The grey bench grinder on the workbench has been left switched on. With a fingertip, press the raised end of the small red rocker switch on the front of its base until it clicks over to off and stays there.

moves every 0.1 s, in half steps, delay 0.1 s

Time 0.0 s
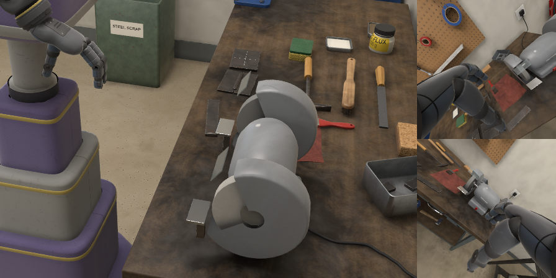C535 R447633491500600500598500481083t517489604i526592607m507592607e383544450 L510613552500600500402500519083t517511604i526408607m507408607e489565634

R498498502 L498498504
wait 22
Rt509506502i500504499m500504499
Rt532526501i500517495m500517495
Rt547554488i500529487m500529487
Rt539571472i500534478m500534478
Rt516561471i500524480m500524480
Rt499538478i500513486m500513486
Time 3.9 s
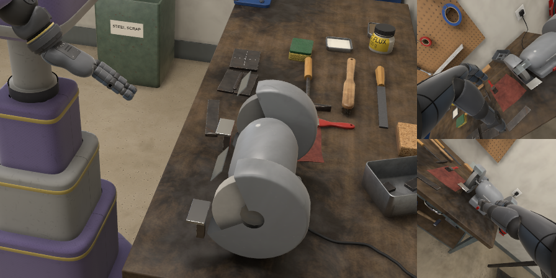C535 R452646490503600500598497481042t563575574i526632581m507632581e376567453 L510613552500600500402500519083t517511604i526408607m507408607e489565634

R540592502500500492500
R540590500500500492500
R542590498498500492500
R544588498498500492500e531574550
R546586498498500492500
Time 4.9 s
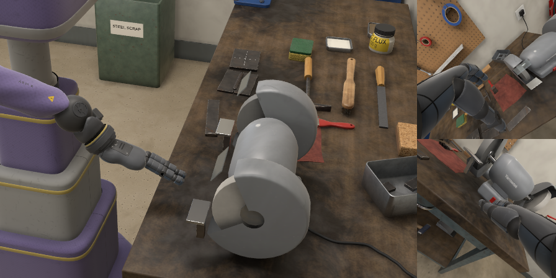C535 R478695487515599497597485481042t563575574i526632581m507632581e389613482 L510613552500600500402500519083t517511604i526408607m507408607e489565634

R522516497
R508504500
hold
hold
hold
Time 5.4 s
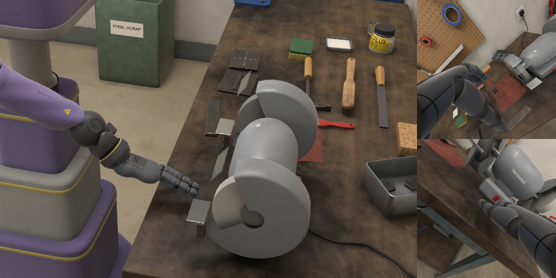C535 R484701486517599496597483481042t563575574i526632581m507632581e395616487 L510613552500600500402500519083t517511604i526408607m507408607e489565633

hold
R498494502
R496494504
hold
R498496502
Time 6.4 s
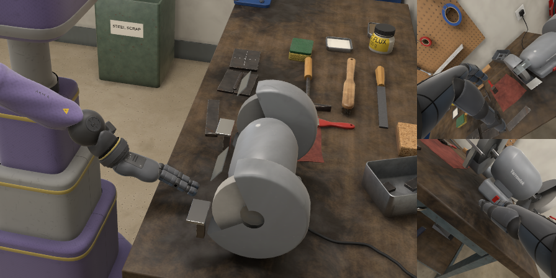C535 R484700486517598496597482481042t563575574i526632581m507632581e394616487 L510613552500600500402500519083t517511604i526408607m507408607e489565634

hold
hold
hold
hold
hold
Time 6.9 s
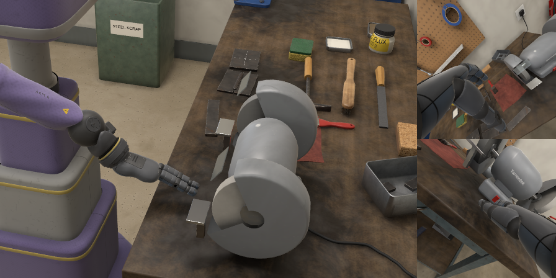C535 R484700486517598496597482481042t563575574i526632581m507632581e394616487 L510613552500600500402500519083t517511604i526408607m507408607e489565634

hold
hold
hold
hold
hold
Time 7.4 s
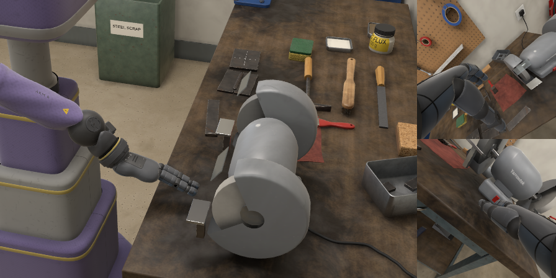C535 R484700486517598496597482481042t563575574i526632581m507632581e394616487 L510613552500600500402500519083t517511604i526408607m507408607e489565634

hold
hold
hold
R504496502
R528500499
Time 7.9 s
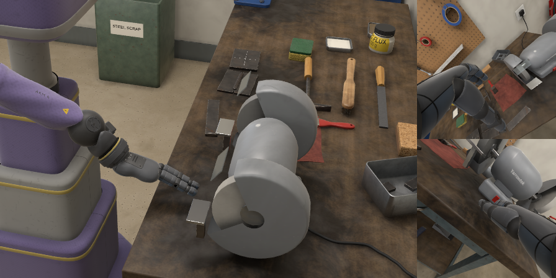C535 R484700486517598496597482481042t563575574i526632581m507632581e394616487 L510613552500600500402500519083t517511604i526408607m507408607e489565634

R550502497
R550500495
R534498496
R520496497
R512496501
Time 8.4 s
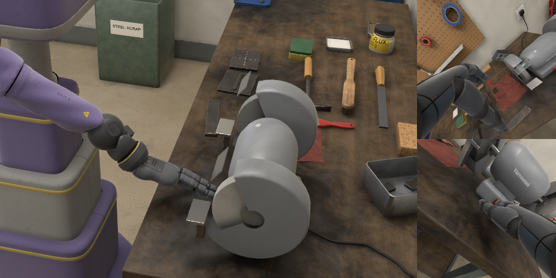C535 R494701485517598497597482481042t563575574i526632581m507632581e405616489 L511613552500600500402500519083t517511604i526408607m507408607e489565634

R508496502 L496496502
R510496499
hold
hold
hold
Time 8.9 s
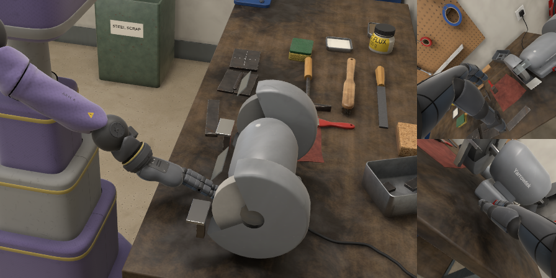C535 R495701485518598496596481481042t563575574i526632582m507632582e407616490 L510613552500600500402500519083t517511604i526408607m507408607e489565633

hold
R482498507
R456496510i500501498
R424488510
R406474507i500500499e408486461
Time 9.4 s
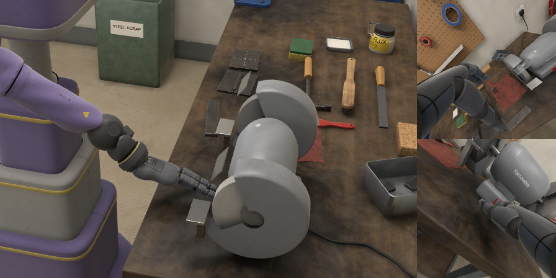C535 R492701486518598496596482481042t563575574i526632582m507632582e403616489 L511613552500600500402500519083t517511604i526408607m507408607e489565633

R400460501i500499500e404474455
R406452497i500500501
R426458496
R450468497
R476482499
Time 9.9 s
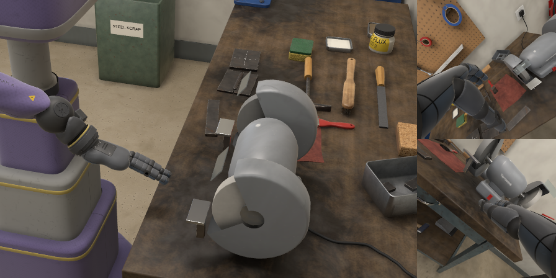C535 R468691485518598496597482481042t563575574i526632581m507632581e378610479 L510613552500600500402500519083t517511604i526408607m507408607e489565633

R492492500
hold
hold
hold
hold
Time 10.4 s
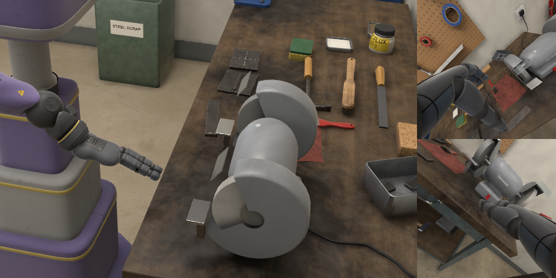C535 R465689485518598496597482481042t563575574i526632581m507632581e375608478 L510613552500600500402500519083t517511604i526408607m507408607e489565633

hold
hold
hold
hold
hold
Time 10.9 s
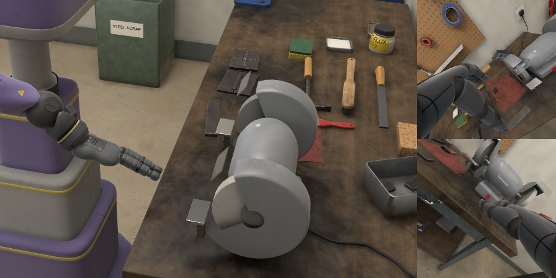C535 R465689485517598496597482481042t563575574i526632581m507632581e375608478 L510613552500600500402500519083t517511604i526408607m507408607e489565633

hold
hold
hold
hold
hold
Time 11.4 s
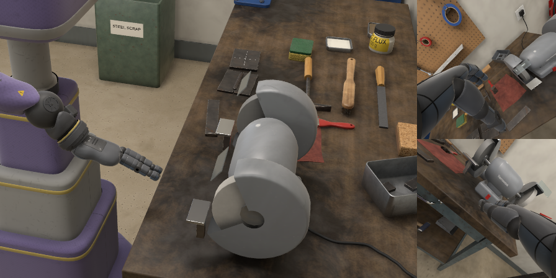C535 R465689485518598496597482481042t563575574i526632581m507632581e375608478 L510613552500600500402500519083t517511604i526408607m507408607e489565633

hold
hold
hold
hold
hold
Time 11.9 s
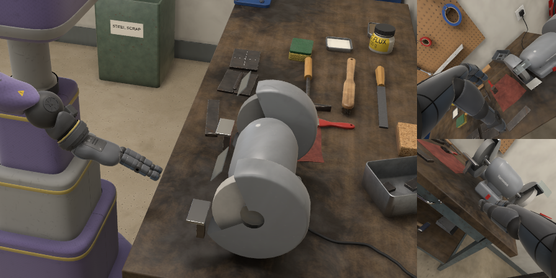C535 R465689485518598496597482481042t563575574i526632581m507632581e375608478 L510613552500600500402500519083t517511604i526408607m507408607e489565633

hold
hold
hold
hold
hold
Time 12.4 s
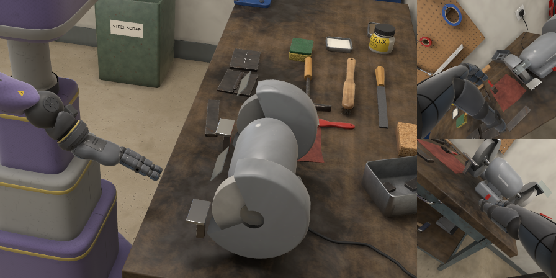C535 R465689485518598496597482481042t563575574i526632581m507632581e375608478 L510613552500600500402500519083t517511604i526408607m507408607e489565633

done
